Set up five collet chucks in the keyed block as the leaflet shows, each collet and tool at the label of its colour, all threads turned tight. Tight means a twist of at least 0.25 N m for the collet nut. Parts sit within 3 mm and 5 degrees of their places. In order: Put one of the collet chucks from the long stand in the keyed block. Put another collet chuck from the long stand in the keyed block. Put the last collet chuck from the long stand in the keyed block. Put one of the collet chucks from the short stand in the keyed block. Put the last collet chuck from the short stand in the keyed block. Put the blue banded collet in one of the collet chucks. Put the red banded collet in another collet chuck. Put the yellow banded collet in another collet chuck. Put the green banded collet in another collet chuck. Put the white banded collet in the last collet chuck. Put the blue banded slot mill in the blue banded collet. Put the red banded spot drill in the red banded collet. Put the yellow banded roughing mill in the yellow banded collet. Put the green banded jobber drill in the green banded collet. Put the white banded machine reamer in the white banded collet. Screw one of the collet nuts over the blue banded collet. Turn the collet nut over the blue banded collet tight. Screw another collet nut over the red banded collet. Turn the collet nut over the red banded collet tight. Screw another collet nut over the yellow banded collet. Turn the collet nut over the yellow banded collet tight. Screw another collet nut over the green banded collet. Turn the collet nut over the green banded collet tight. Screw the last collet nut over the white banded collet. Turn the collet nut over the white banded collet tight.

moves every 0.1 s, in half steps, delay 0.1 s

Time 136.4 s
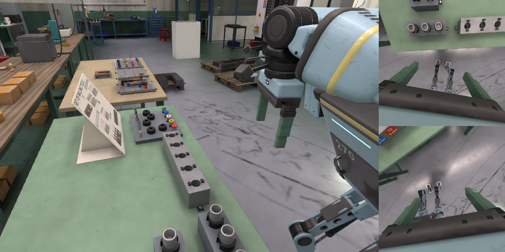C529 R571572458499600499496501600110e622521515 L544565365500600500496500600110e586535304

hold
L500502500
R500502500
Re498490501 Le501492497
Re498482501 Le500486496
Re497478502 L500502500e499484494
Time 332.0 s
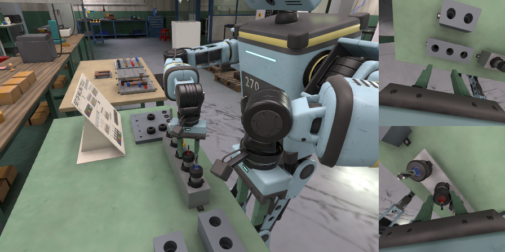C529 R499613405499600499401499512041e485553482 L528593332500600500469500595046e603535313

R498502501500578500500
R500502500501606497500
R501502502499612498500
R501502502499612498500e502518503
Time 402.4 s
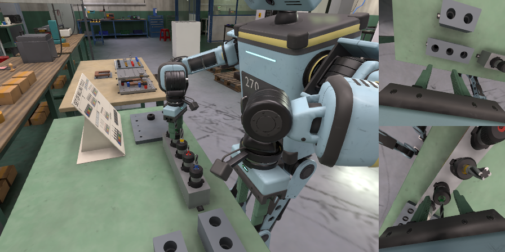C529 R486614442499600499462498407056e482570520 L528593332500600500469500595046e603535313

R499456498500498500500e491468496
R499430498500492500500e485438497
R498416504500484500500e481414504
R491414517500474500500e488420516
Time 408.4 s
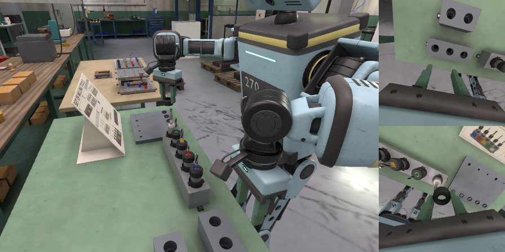C529 R478588463499600499413499549041e482548542 L528593332500600500469500595046e603535313

R508510486
hold
hold
hold
R501512502500494500500
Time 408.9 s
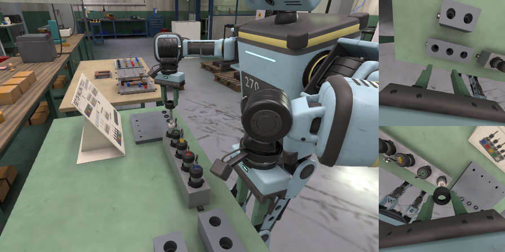C529 R480589461499600500409499542041e481549538 L528593332500600500469500595046e603535313

R503526501500488500500
R503538501500486500500
R500546500498484501500
R500554500499480498500
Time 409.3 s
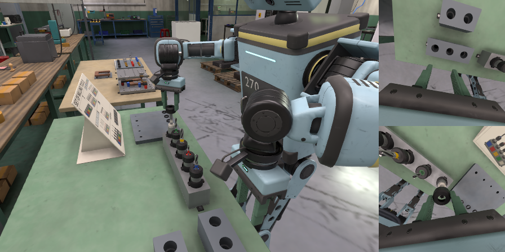C529 R480596461499600499406499534041e481551538 L528593332500600500469500595046e603535313

R500560500499478498500
R500556500498486501500
R501548502
R500536500500498500500
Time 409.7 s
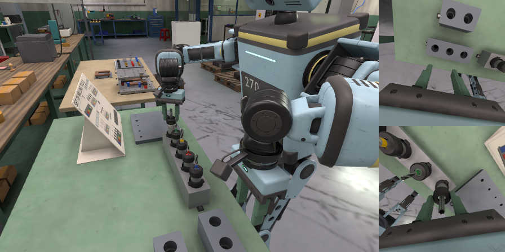C529 R480609461499600498402500522041e482558539 L528593332500600500469500595046e603535313

R500524500500506500500
R500512500500548500500
R500502500500592500500
R499502498502610499500
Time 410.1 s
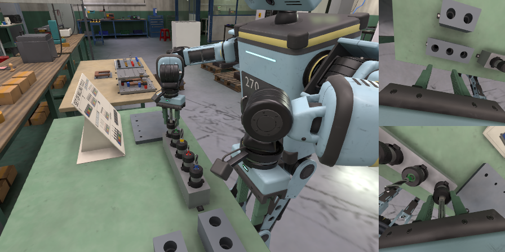C529 R480613461499600498411500545041e483561540 L528593332500600500469500595046e603535313

R499502498502614499500
R499502498500616500500
R499502498500616500500e503508501
R499502498500614500500
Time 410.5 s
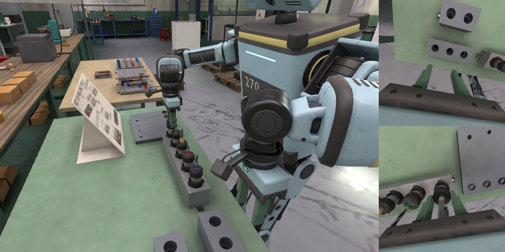C529 R480613461499600499476501597041e483564539 L528593332500600500469500595046e603535313

R499502498500614500500
R500502500500614500500
R500502500500614500500
R500502500500614500500
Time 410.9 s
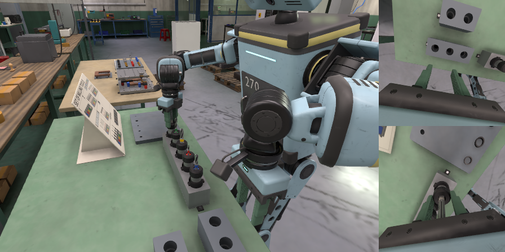C529 R480613460499600499559501581041e484566539 L528593332500600500469500595046e603535313

R500502500500614500500
R500502500500614500500
R500502500500614500500
R500502500500614500500
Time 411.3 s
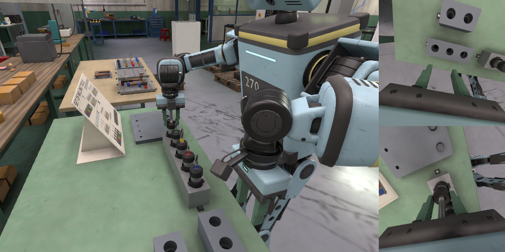C529 R480613460499600499598501518041e485569538 L528593332500600500469500595046e603535313

R500502500500614500500
R500502500500614500500
R500502500500614500500
R500502500500614500500
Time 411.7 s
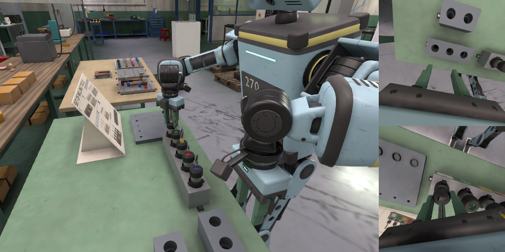C529 R480613460499600499570500428041e486573538 L528593332500600500469500595046e603535313

R502502499500614500500
R502502499502614499500e504516495
R502504499500614500500
R502504499500614500500
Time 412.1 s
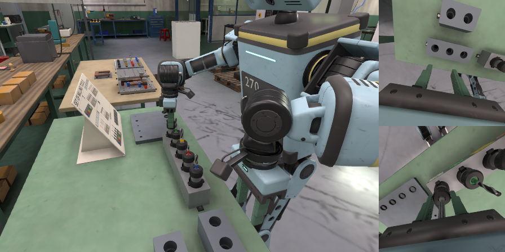C529 R480613461499600499490499401041e487577537 L528593332500600500469500595046e603535313

R502504499500614500500
R502504499499614498500
R502504499499606498500
R502504499500566500500
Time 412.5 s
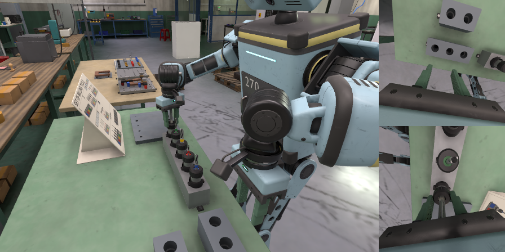C529 R480613461499600499418498443041e489582535 L528593332500600500469500595046e603535313

hold
R502502499500504500500
hold
hold
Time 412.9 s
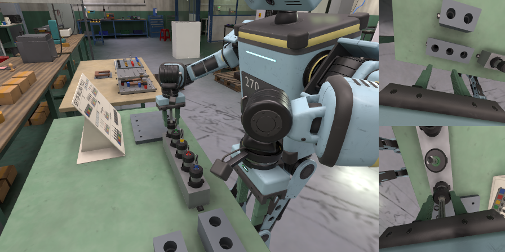C529 R480613461499600499408498460041e490584535 L528593332500600500469500595046e603535313

R500500500
hold
hold
hold
R500500500500500500511
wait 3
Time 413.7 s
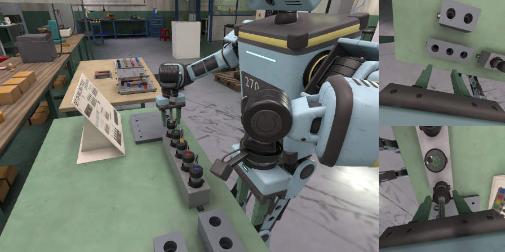C529 R480613461499600499408498460052e490584535 L528593332500600500469500595046e603535313

R500500500500496500500
R499500498499460498500e483458514
R499500498499418498500e468418525
R498500501497396499500e477432520
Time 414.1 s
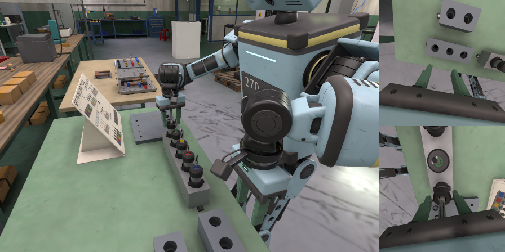C529 R480613460499600499414499449052e488580536 L528593332500600500469500595046e603535313

R501500502499390498500
R502500499499390498500
R500500500499390498500
R498500501499390498500
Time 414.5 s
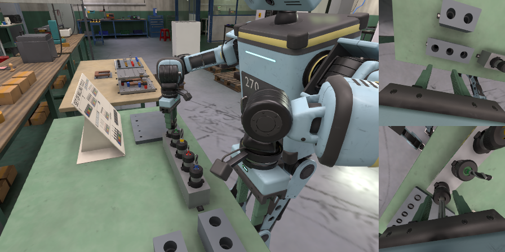C529 R480613460501600499479499402052e485570538 L528593332500600500469500595046e603535313

R498498501497390499500
R500500500497388499500
R500500500499388498500
R500500500499390498500
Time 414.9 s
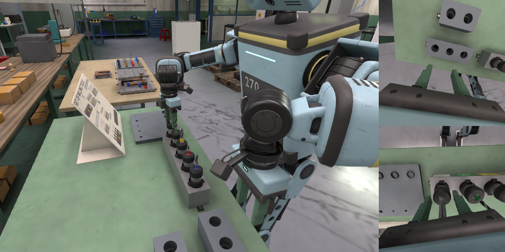C529 R480613461501600499560498420052e484568538 L528593332500600500469500595046e603535313

R500500500499390498500e496482500
R500500500497390499500
R501500502497390499500
R501500502499388498500
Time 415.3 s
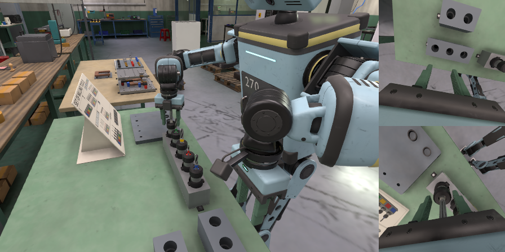C529 R480613461502600500600498492052e483564538 L528593332500600500469500595046e603535313

R498500501500388500500
R499500498498390501500
R500500500497390499500
R500500500499390498500
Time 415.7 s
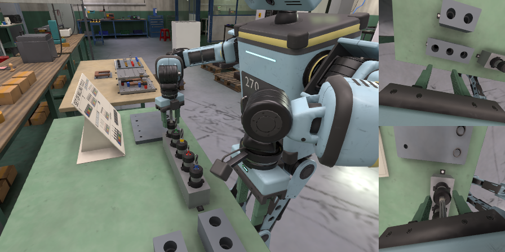C529 R480613461500600501572499570052e483562538 L528593332500600500469500595046e603535313

R500500500499390498500e496484500
R499500498499388498500
R498500501500388500500
R500498500498390501500
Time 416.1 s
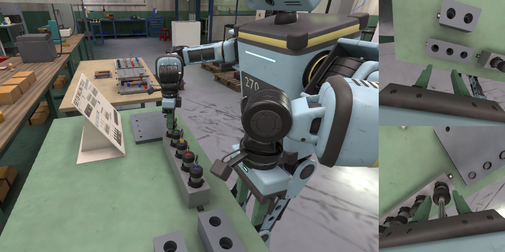C529 R480613461500600501495499600052e482559538 L528593332500600500469500595046e603535313

R500498500497390499500
R500500500499390498500
R499502498500392500460
R499500498500428500460
